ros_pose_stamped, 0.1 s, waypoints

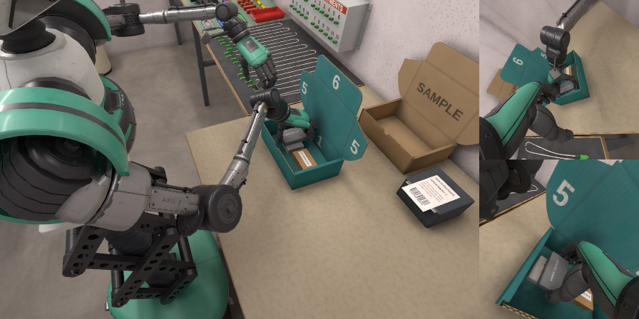R 554 40 43, 5 0 -100, 100 -1 5, 76, tips 15 0 124, 21 91 125, 4 91 126, -13 89 122, -27 87 109. L 485 195 166, 16 -1 -99, -33 94 -6, 75, tips 15 -2 125, 21 -92 126, 4 -92 126, -13 -92 122, -27 -93 108. Base. Camera 189 -517 693, 20 62 -76, 94 -34 -4
right_pose: {position: {x: 0.5539, y: 0.0403, z: 0.0426}, orientation: {x: 0.711, y: 0.703, z: 0.018, w: 0.018}}
right_gripper: {position: 0.0762}
right_thumb: {thumb_x: 0.0149, thumb_y: -0.0001, thumb_z: 0.1242}
right_index: {index_x: 0.0210, index_y: 0.0909, index_z: 0.1255}
right_middle: {middle_x: 0.0038, middle_y: 0.0915, middle_z: 0.1255}
right_ring: {ring_x: -0.0126, ring_y: 0.0893, ring_z: 0.1215}
right_little: {little_x: -0.0274, little_y: 0.0868, little_z: 0.1091}
left_pose: {position: {x: 0.4850, y: 0.1946, z: 0.1658}, orientation: {x: -0.169, y: 0.982, z: -0.019, w: 0.078}}
left_gripper: {position: 0.0751}
left_thumb: {thumb_x: 0.0149, thumb_y: -0.0018, thumb_z: 0.1248}
left_index: {index_x: 0.0209, index_y: -0.0918, index_z: 0.1257}
left_middle: {middle_x: 0.0042, middle_y: -0.0919, middle_z: 0.1255}
left_ring: {ring_x: -0.0130, ring_y: -0.0921, ring_z: 0.1221}
left_little: {little_x: -0.0275, little_y: -0.0934, little_z: 0.1077}
base: {forward: 0.0000, left: 0.0000, turn_left: 0.000}

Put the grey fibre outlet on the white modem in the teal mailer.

right_pose: {position: {x: 0.5537, y: 0.0400, z: 0.0422}, orientation: {x: 0.711, y: 0.702, z: 0.017, w: 0.019}}
right_gripper: {position: 0.0811}
right_thumb: {thumb_x: 0.0147, thumb_y: -0.0027, thumb_z: 0.1240}
right_index: {index_x: 0.0212, index_y: 0.0942, index_z: 0.1255}
right_middle: {middle_x: 0.0038, middle_y: 0.0948, middle_z: 0.1256}
right_ring: {ring_x: -0.0128, ring_y: 0.0930, ring_z: 0.1215}
right_little: {little_x: -0.0274, little_y: 0.0893, little_z: 0.1091}
left_pose: {position: {x: 0.4853, y: 0.1941, z: 0.1655}, orientation: {x: -0.169, y: 0.982, z: -0.020, w: 0.078}}
left_gripper: {position: 0.0752}
left_thumb: {thumb_x: 0.0147, thumb_y: -0.0018, thumb_z: 0.1248}
left_index: {index_x: 0.0208, index_y: -0.0920, index_z: 0.1257}
left_middle: {middle_x: 0.0042, middle_y: -0.0923, middle_z: 0.1255}
left_ring: {ring_x: -0.0130, ring_y: -0.0923, ring_z: 0.1221}
left_little: {little_x: -0.0271, little_y: -0.0933, little_z: 0.1075}
base: {forward: 0.0004, left: -0.0001, turn_left: 0.000}
